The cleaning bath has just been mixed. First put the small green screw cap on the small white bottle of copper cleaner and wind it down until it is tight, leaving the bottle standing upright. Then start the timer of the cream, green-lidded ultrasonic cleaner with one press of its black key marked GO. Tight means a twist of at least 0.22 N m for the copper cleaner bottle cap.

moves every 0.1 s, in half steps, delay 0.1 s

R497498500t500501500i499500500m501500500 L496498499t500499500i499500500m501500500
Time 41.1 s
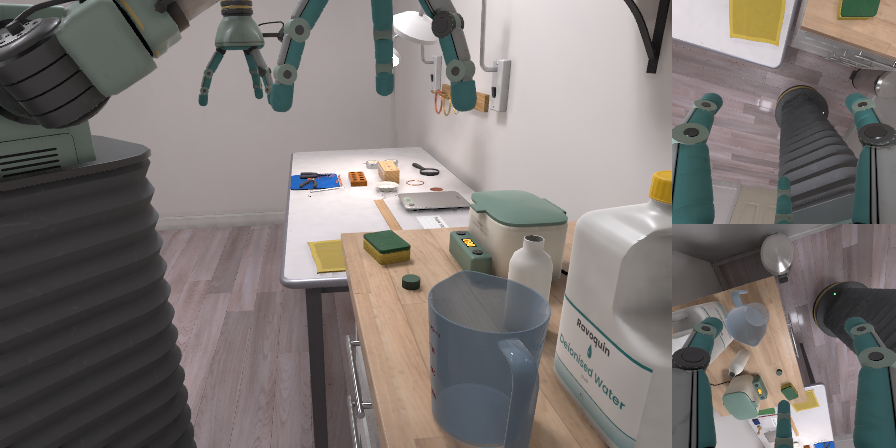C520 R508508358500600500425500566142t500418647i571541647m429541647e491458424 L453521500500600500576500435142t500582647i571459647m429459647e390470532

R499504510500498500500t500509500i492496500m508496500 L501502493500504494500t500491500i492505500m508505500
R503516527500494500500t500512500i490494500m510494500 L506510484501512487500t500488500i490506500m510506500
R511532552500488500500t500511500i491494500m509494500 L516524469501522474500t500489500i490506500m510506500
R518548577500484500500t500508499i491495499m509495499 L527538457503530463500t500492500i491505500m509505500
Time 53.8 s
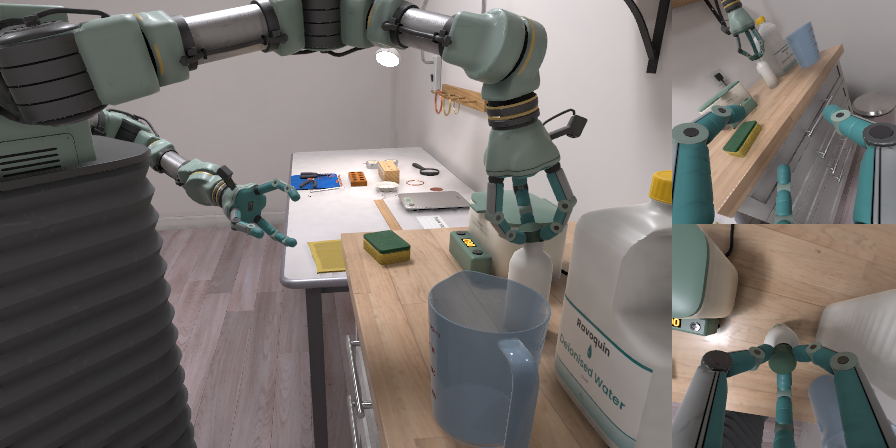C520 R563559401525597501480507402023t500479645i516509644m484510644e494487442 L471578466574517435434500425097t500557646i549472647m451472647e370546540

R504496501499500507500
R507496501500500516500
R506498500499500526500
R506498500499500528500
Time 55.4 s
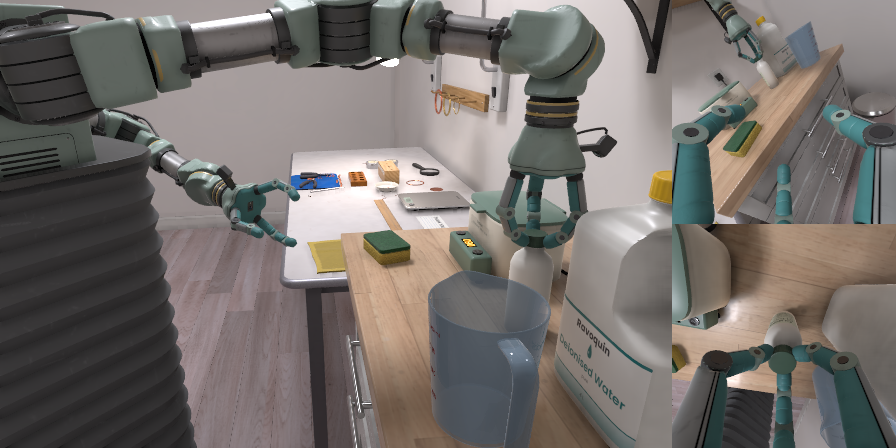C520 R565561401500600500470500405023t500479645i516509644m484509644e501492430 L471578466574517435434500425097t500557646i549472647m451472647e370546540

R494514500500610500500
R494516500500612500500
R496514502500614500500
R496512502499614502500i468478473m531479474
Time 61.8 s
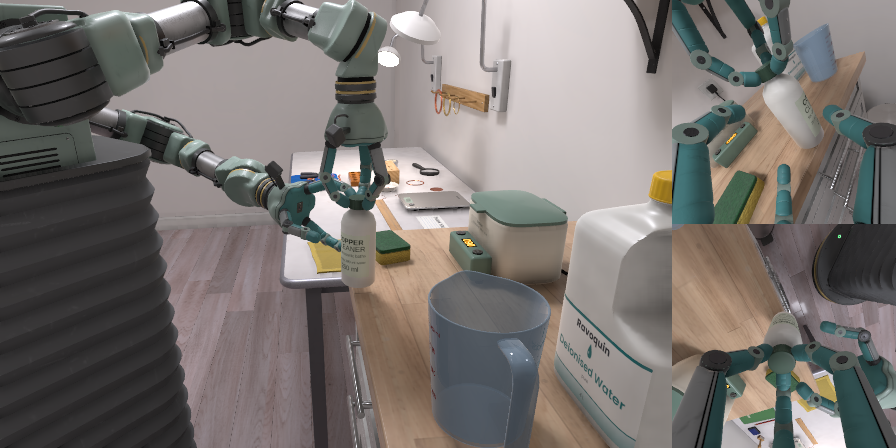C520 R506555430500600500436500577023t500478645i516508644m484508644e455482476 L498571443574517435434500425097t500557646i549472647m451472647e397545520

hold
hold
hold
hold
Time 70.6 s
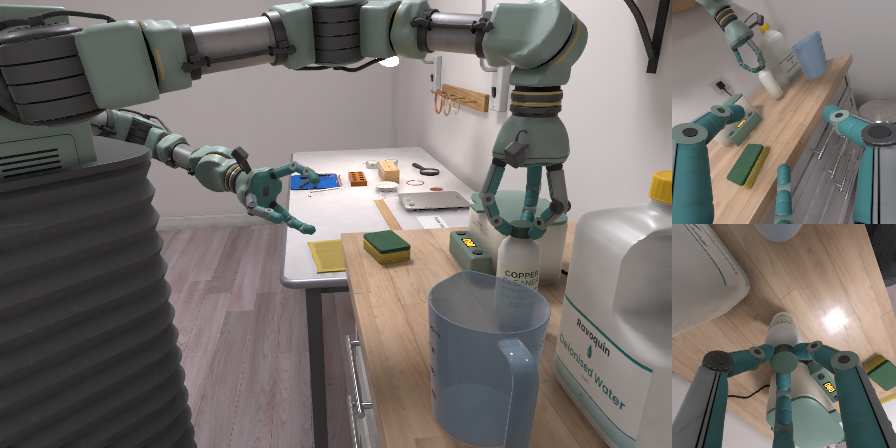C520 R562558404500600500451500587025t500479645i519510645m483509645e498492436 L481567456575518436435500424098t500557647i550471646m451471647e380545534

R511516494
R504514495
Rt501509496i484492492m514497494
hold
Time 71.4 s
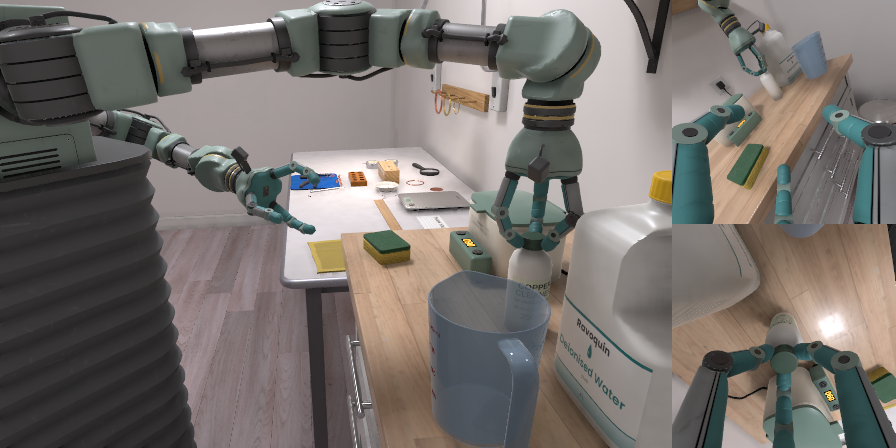C520 R565562403500600500443500583025t500479645i519510645m483510645e501495432 L481567456575518436435500424098t500557647i550471646m451471647e380545534

L497496497
hold
hold
hold
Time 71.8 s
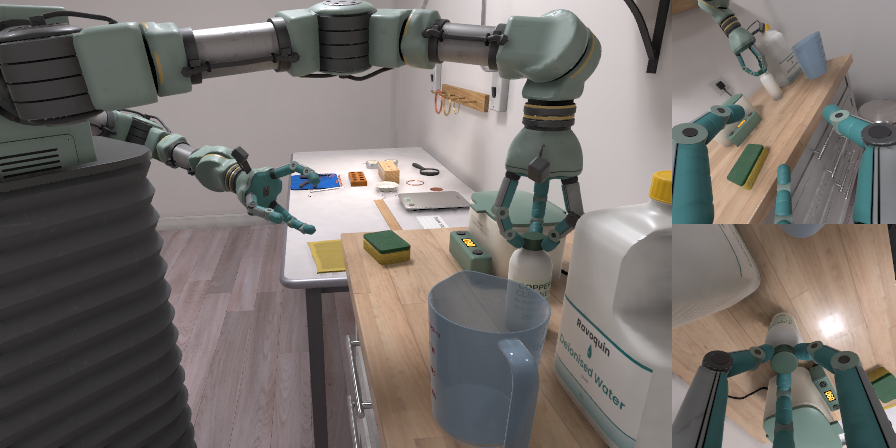C520 R565562403500600500444500583025t500479645i519510645m483510645e501495432 L481567456575518436435500424098t500557647i550471646m451471647e381545534

R496498499t501506497i487494494m511497495
Rt500502499i496498498m504499498
Rt500499500i501500500m499500500
Rt500498500i502501500m498501500
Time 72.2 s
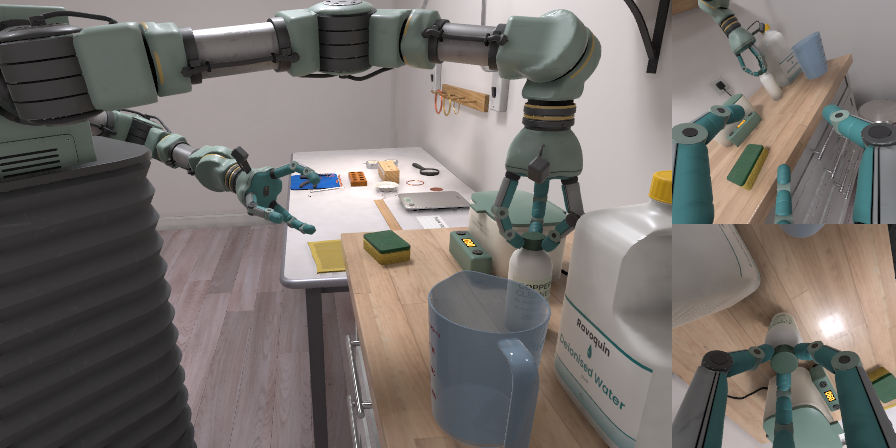C520 R565562403500600500444500583026t500478645i519510645m482510645e501495432 L481567456575517436435500424098t500557647i550471646m451471647e381545534

Rt500497500i502501500m498502500
Rt500496500i503502500m497503500
Rt500493501i505503501m493505501
Rt500495501i505504501m492505501
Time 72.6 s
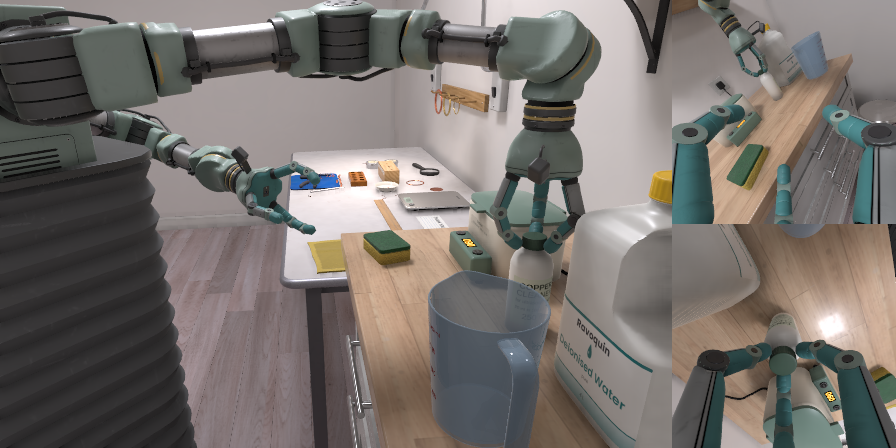C520 R565562402500600500444500583034t500474645i522512646m479512645e501495432 L481567456575518436435500424098t500557647i550471646m451471647e381546534

Rt500496501m494503501
R496496502m498501501
R496494502
R497490500
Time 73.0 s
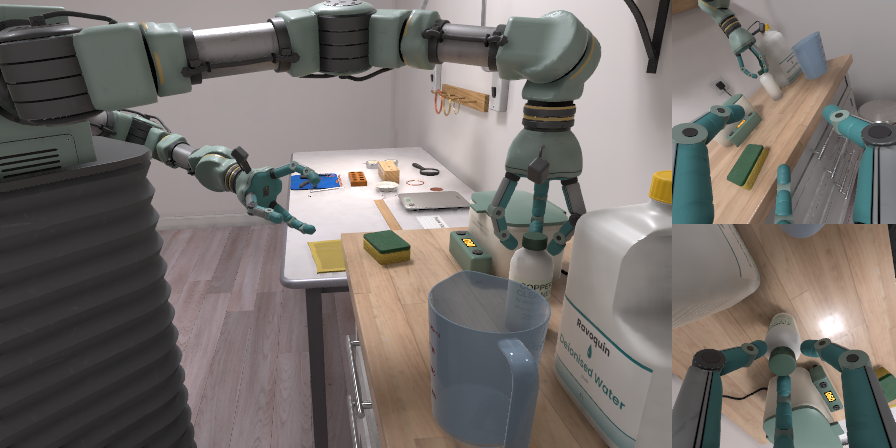C520 R565562403500600500444500583045t500470646i526515646m473516646e501495432 L481567456575517436435500424098t500557647i550471646m451471647e381546534

R497482500
R496470499
R494460500500498500500
R495450503500490500500
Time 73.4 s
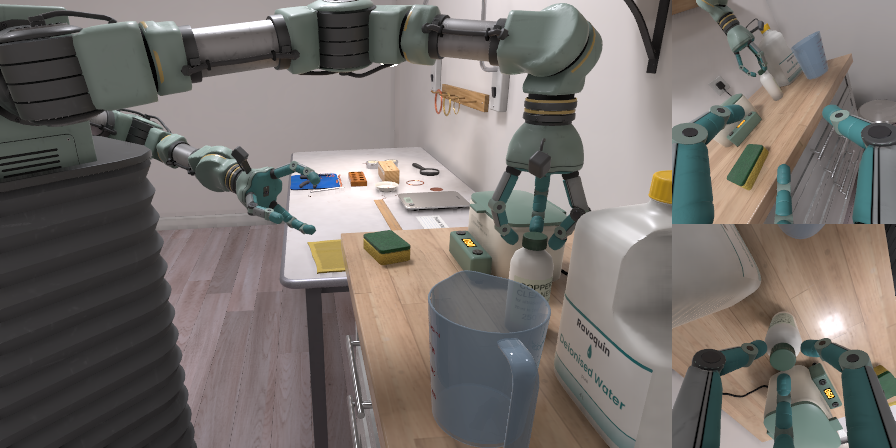C520 R565559403500600500444500583045t500470646i526515646m473515647e501494432 L481567456575518436435500424098t500557647i550471646m451471647e381545534

R494444510500482500500
R492446527500470500500
R487454545500462500500
R485470553500454500500
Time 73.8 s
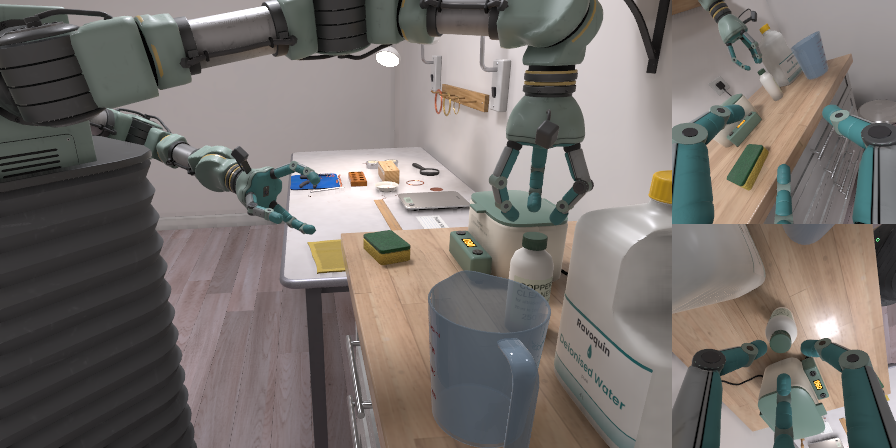C520 R565551405500600500435500576045t500470646i526515646m473515647e500488432 L481567456575518436435500424098t500557647i550471646m451471647e380545534

R485482551500454500500
R488490538500460500500
R492494527500468500500
hold
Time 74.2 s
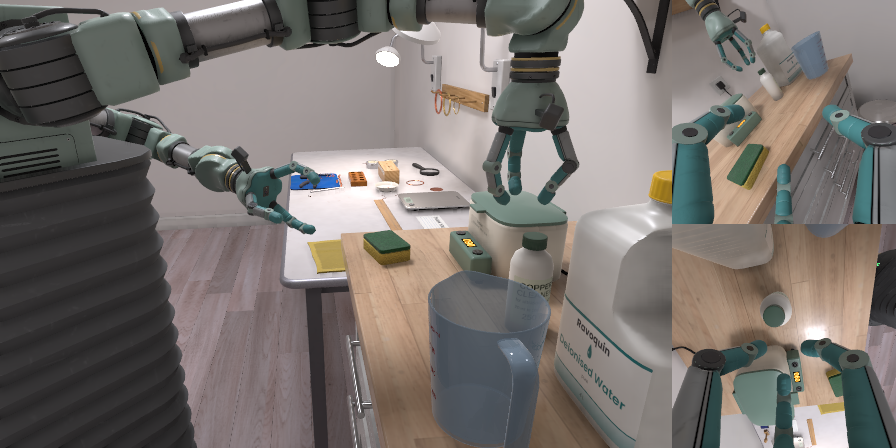C520 R563548413500600500418500557045t500470646i526515646m473515647e497484437 L481567456575517436435500424098t500557647i550471646m451471647e380545534

R495496506501490498500
hold
hold
hold
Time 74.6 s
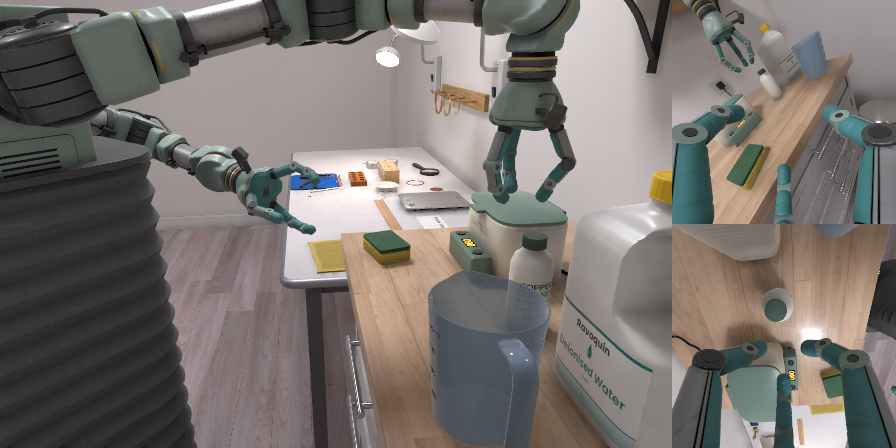C520 R563548414500600500414500551045t500470646i526515646m473515647e496483438 L481567456575518436435500424098t500557647i550471646m451471647e381546534

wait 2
Rt500503501i500500501m500500501
Rt500518502i496499503m503498504
Rt500539498i494499508m507495507
Rt500554487i488497507m510494507
Rt500546482i489497505
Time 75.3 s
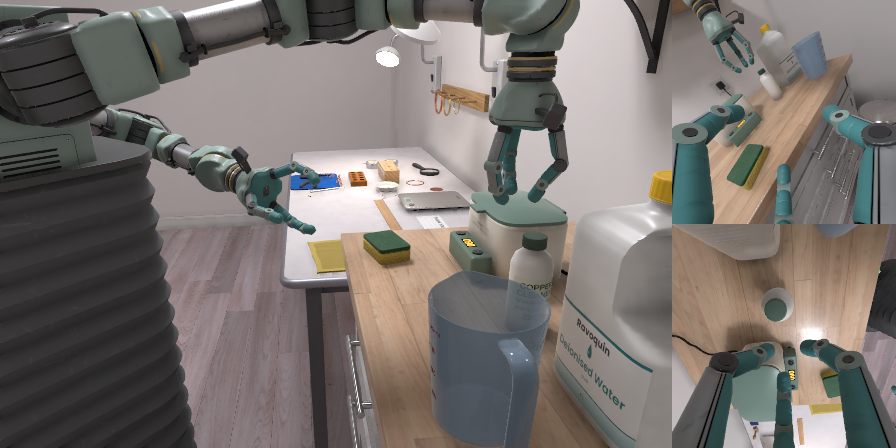C520 R563548414501600501414500551032t500486649i525515650m474514651e496483438 L481567456575518436435500424098t500557647i550471646m451471647e381546534

Rt500526486
Ri494498500m504497500
Rt500501500i496498499m503498499
Rt500492506i495496492m510494490
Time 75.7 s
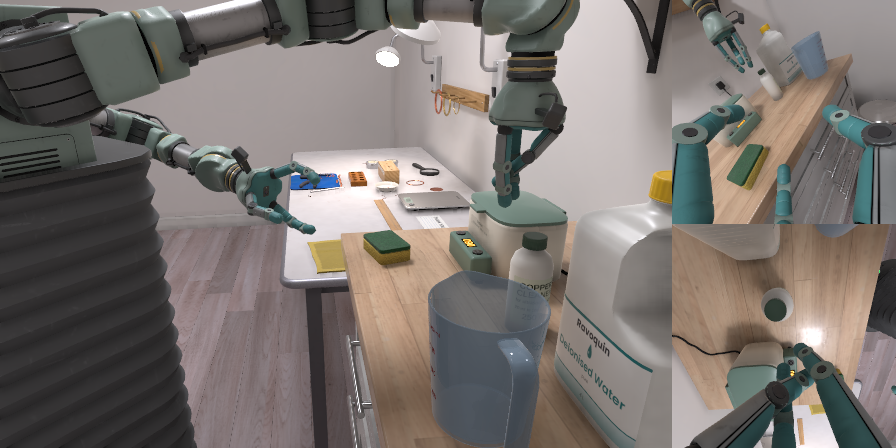C520 R563548414500600501414500551030t500530632i515513656m483509655e496483438 L481567456575518436435500424098t500557647i550471646m451471647e381546534

Rt500484510i497495476m506497476
Rt500477511i503498460m499501461
Rt500478509i508501465m491506463
Rm494506478
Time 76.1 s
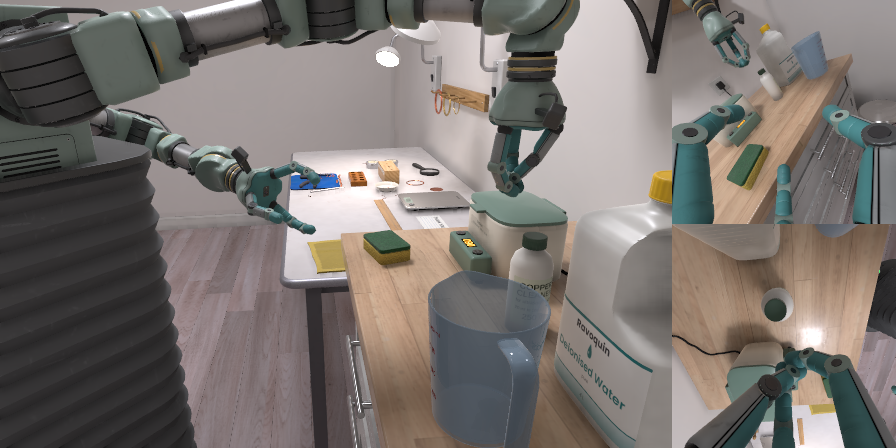C520 R563548414500600501414500551012t500522638i510505635m491503634e496483438 L481567456575518436435500424098t500557647i550471646m451471647e381546534

Rt500486507i501503486m499503487
Rt500494502i502502494m498502497
Rm499501497
R492502509497496495500
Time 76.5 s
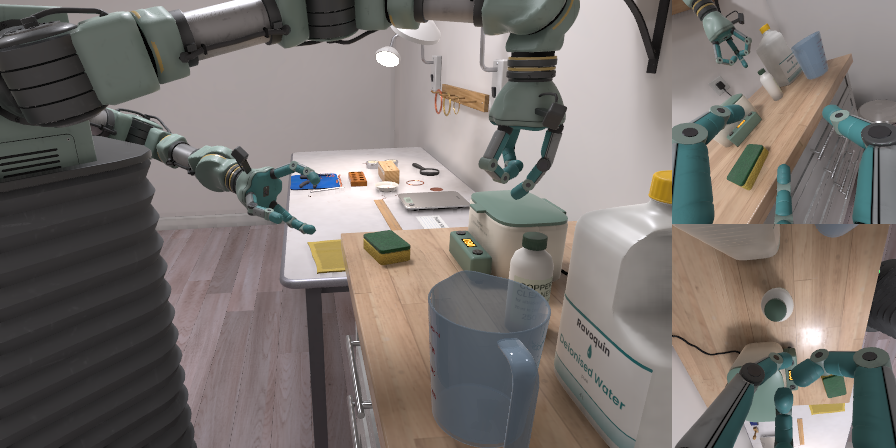C520 R563548414500600501414500551009t500502646i515509610m485509610e496483438 L481567456575518436435500424098t500557647i550471646m451471647e381546534

R486510522495488485500
R476524546492476469500
R466538569490464457500e416516621
R458550585488456447500
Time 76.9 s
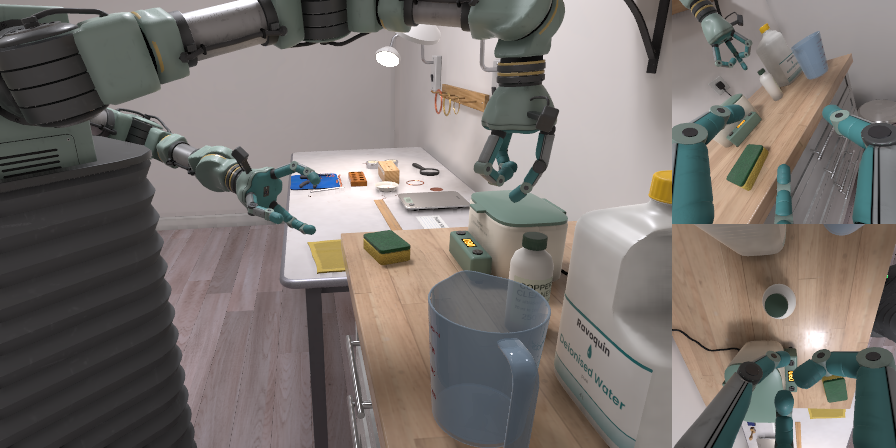C520 R562550417507600499412507546009t500500647i516509608m484509608e492484444 L481567456575518436435500424098t500557647i550471646m451471647e381546534

R455560591485452442500
R458566585485452442500
R467574577485452442500
R479574561486458446500
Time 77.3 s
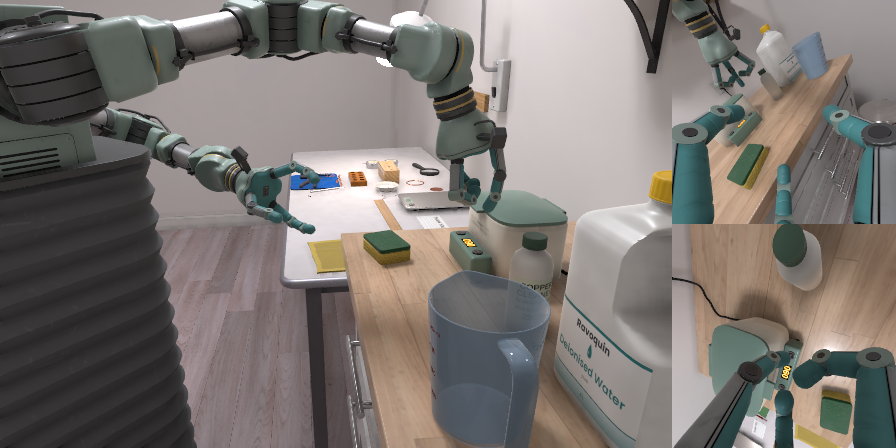C520 R556560432539592498410538520009t500500647i516509608m484509608e473490466 L481567456575517436435500424098t500557647i550471646m451471647e381545534

R490572545488464453500
R499558528492474467500
R504544517496484480500
R505526507
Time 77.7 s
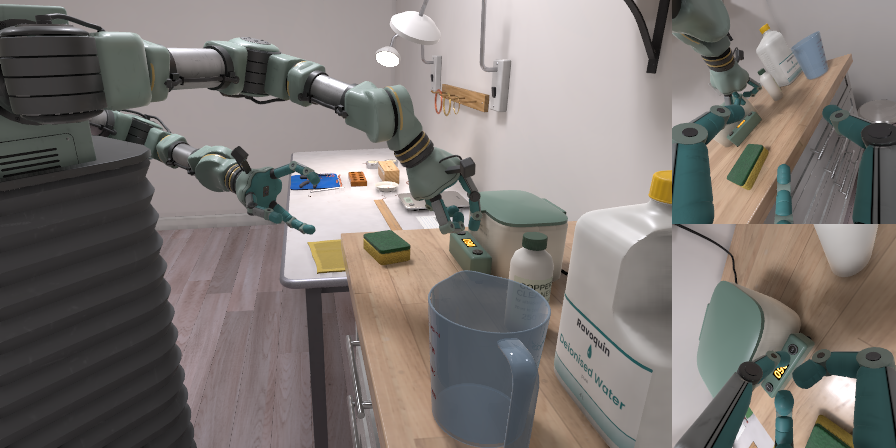C520 R554572441563578503422563497009t500500647i516509608m484509608e460508476 L481567456575517436435500424098t500557647i550471646m451471647e381545534

hold
R500502500 L497498497
hold
hold
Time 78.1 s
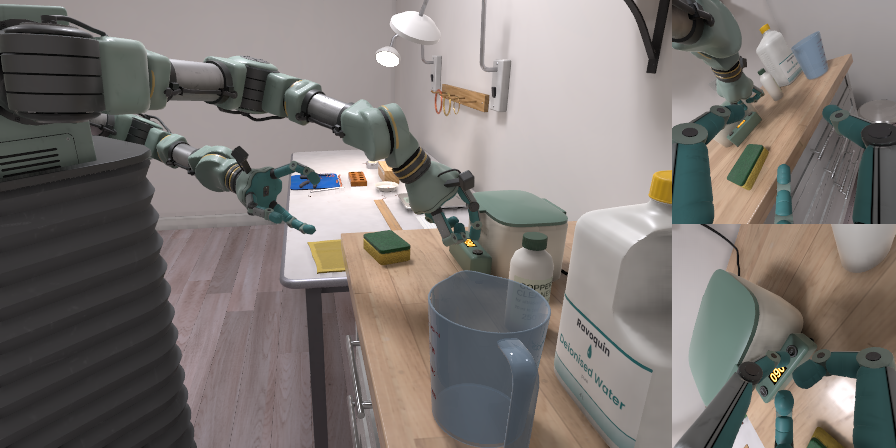C520 R555576442565576504425565495009t500500647i516509608m484509608e459514476 L481567456575517436435500424098t500557647i550471646m451471647e381545534

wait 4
R498498499
R501502498
R501508498
R504510498
R504510498e507508495
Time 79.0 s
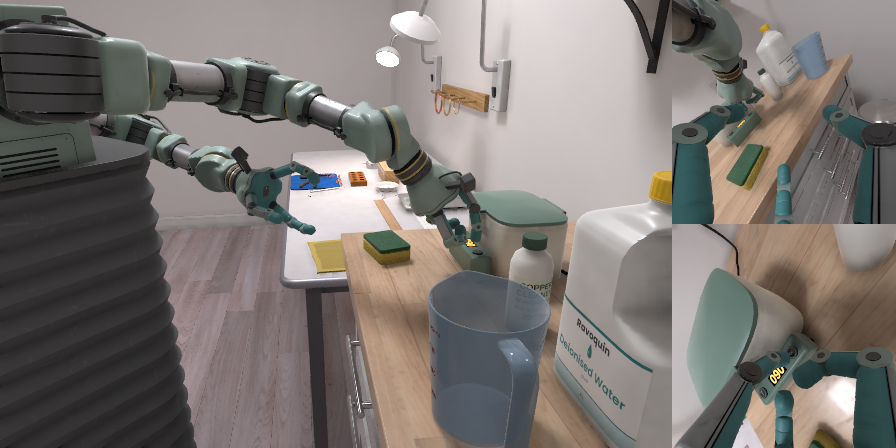C520 R556577442565576504424565495009t500500647i516509608m484509608e460514476 L481567456575517436435500424098t500557647i550471646m451471647e381546534

R504508498e511504494
R503510497
R501510498
R498510499
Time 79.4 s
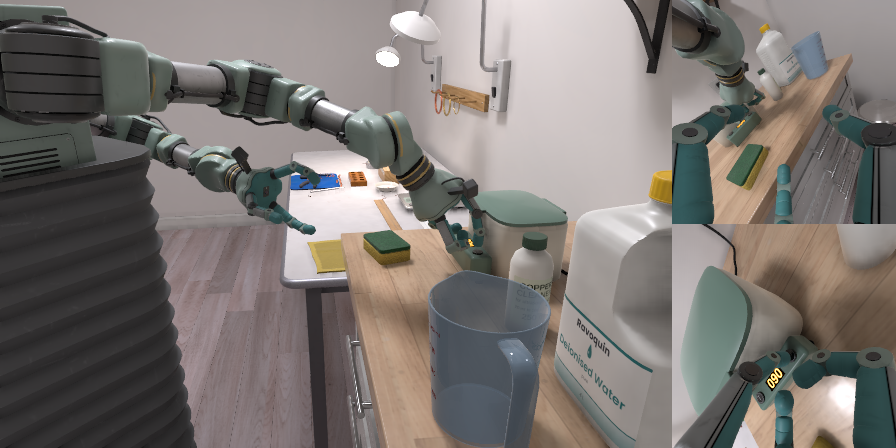C520 R557579442565576504424565495009t500500647i516509608m484509608e461515475 L481567456575517436435500424098t500557647i550471646m451471647e381546534

R497510500
R496510499
R497510500501500498500
R498510499
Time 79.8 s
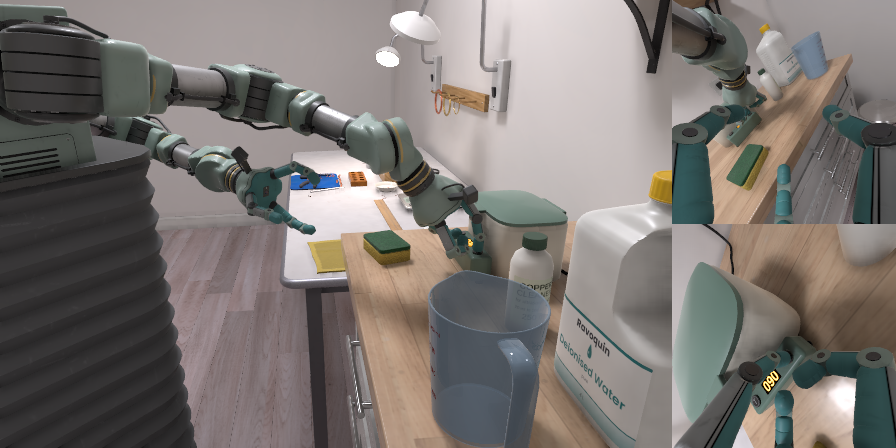C520 R557582442565576504424565495009t500500647i516509608m484509608e461517475 L481567456575517436435500424098t500557647i550471646m451471647e381546534

R498510499
R498514499
R498518499
R500498500500500500500t500501499
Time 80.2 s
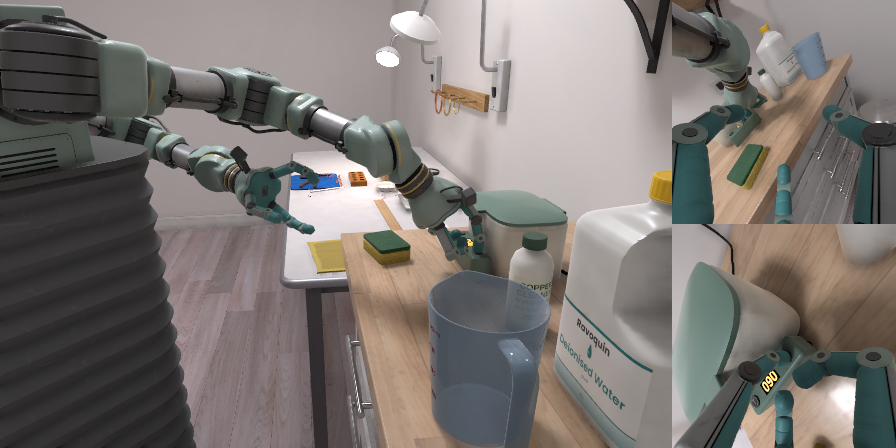C520 R557582442566575505425566495009t500499647i516509608m484509608e460519474 L481567456575517436435500424098t500557647i550471646m451471647e381546534

Rt500502499
R501498498
hold
Rt500501500
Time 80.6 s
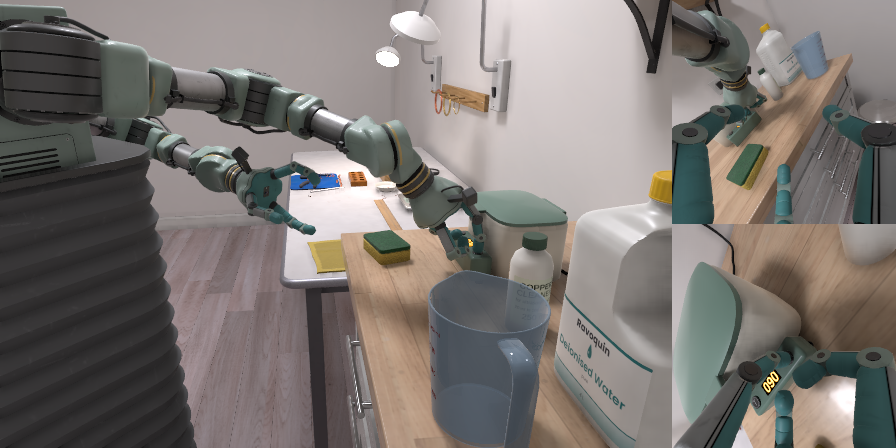C520 R558582442566575505425566495009t500500646i516509608m484509608e460519475 L481567456575518436435500424098t500557647i550471646m451471647e381545534

hold
hold
R494492498499500502500
R491480498
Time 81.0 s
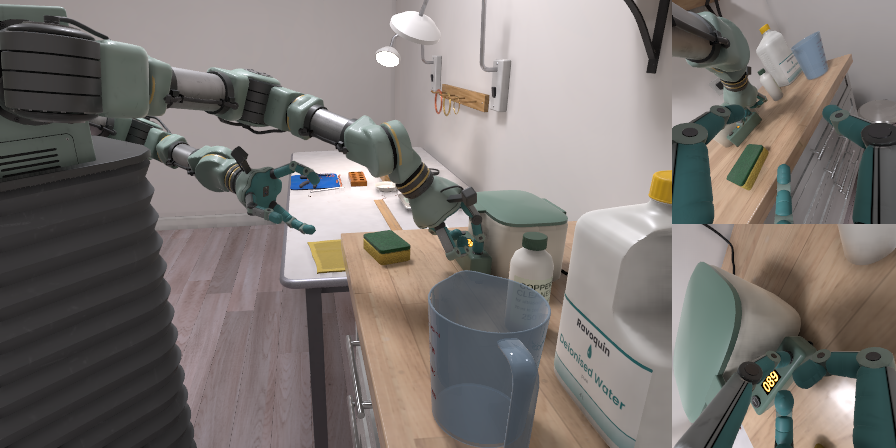C520 R557582442566575505425567495009t500500647i516509608m484509608e460519475 L481567456575517436435500424098t500557647i550471646m451471647e381546534

R489466498
R486454498
R486460498t500499500
R490474499
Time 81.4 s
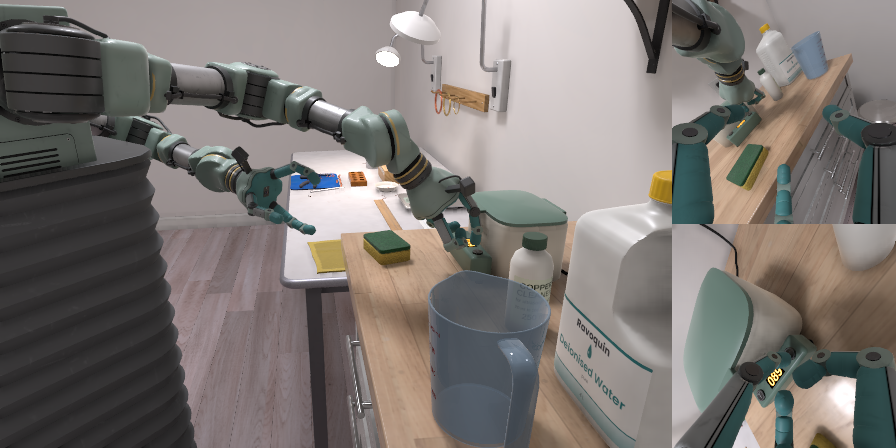C520 R556577442566575504425566495009t500501646i516509608m484509608e459516476 L481567456575517436435500424098t500557647i550471646m451471647e381546534

hold
hold
hold
R491482498e502480501
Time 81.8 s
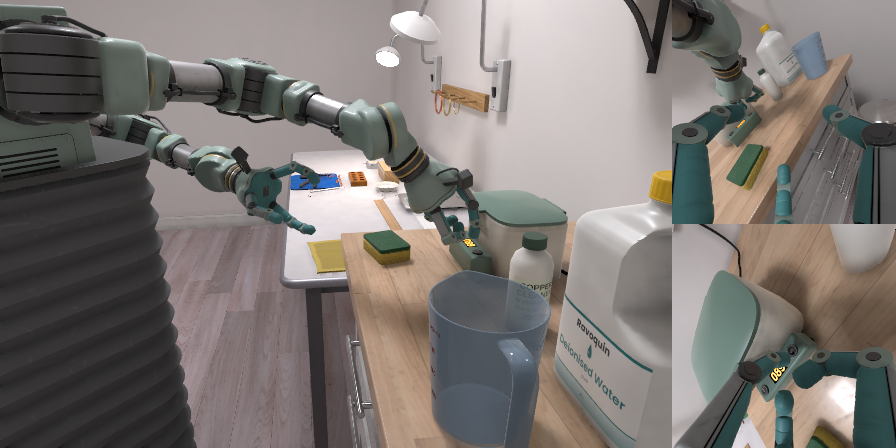C520 R555575442566575504425566495009t500500647i516509608m484509608e459514476 L481567456575517436435500424098t500557647i550471646m451471647e381546534

R481462497
R470436498
R460418497
R457410497e473430513
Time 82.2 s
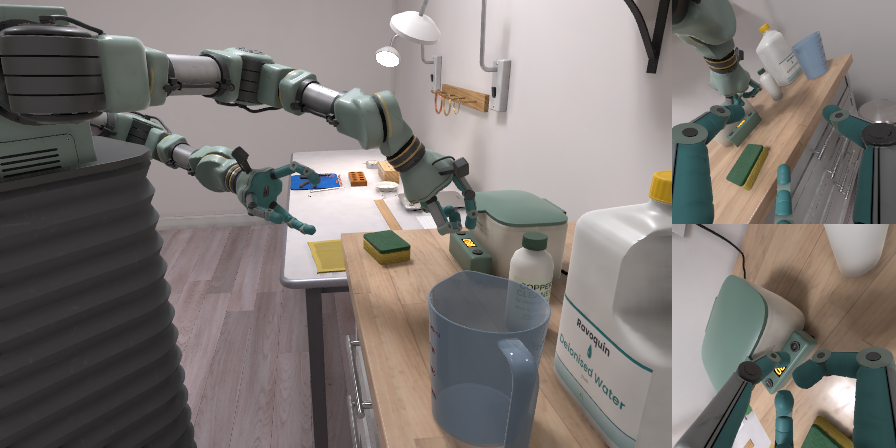C520 R552569442566575504425566495009t500500647i516509608m484509608e457510477 L481567456575518436435500424098t500557647i550471646m451471647e381546534

R459410496
R466426497
R474444496e486444501
R484468497e494456498
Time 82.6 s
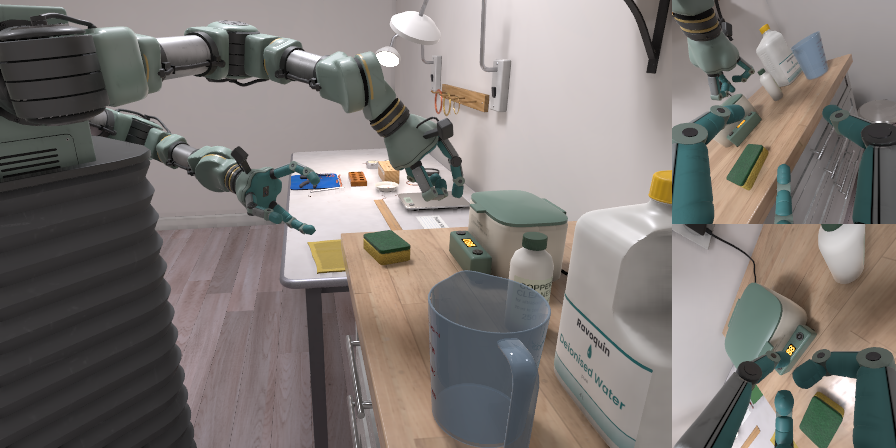C520 R546555441566575504425566495009t500500647i516509608m484509608e452499480 L481567456575517436435500424098t500557647i550471646m451471647e381546534

Re500476497
R496494499
hold
hold
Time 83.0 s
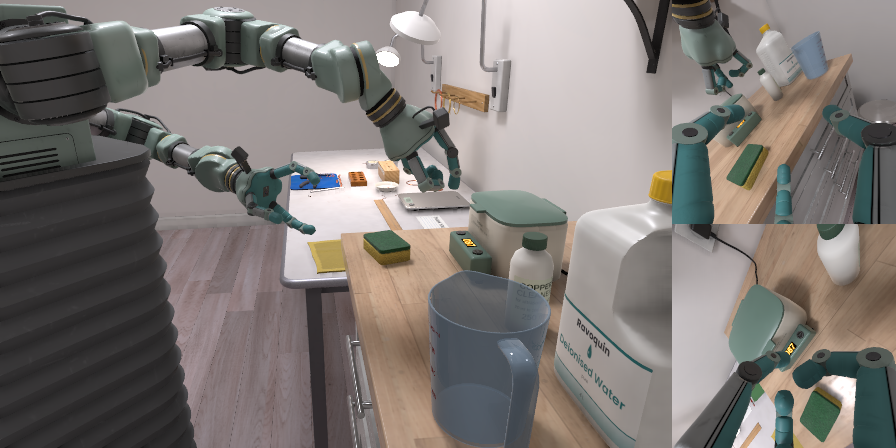C520 R545553441566575504425566495009t500500647i516509608m484509608e451493479 L481567456575517436435500424098t500557647i550471646m451471647e381546534

hold
hold
hold
hold
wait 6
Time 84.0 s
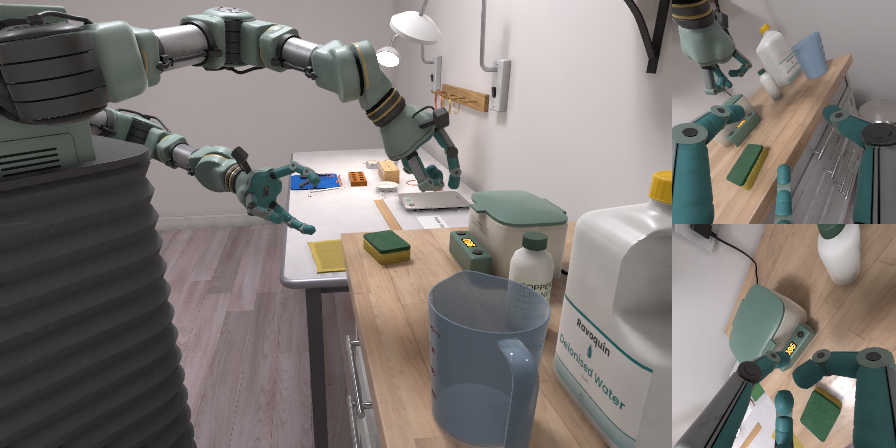C520 R545553441566575504425566495009t500500647i516509608m484509608e451493480 L481567456575517436435500424098t500557647i550471646m451471647e381546534

hold
hold
hold
hold
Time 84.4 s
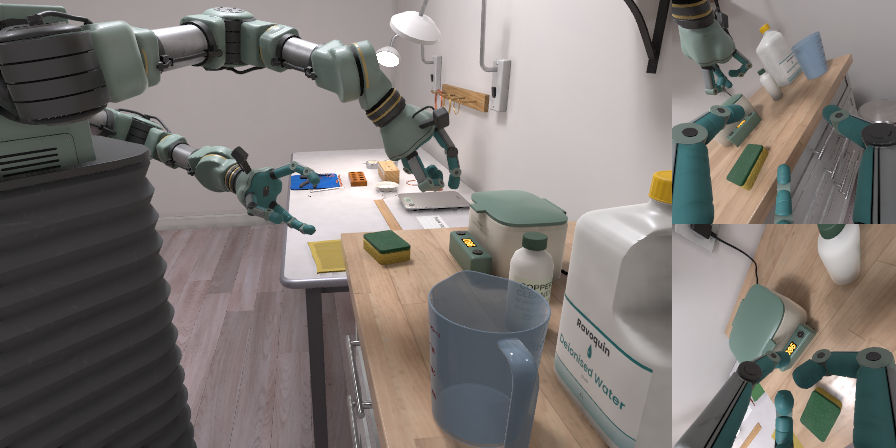C520 R545553441566575504425566495009t500500647i516509608m484509608e451493480 L481567456575517436435500424098t500557647i550471646m451471647e381546534

done
